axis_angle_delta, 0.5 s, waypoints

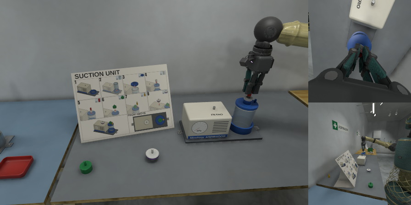R 578 -482 215, -1 0 -100, 82 -57 -1, 9. Base. Camera 276 263 597, 66 -52 -54, -62 -78 -1

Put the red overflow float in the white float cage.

position: 0.0 0.0 -2.0; rotation: 0.73 -0.68 -0.04 0.3; gripper: 0.0
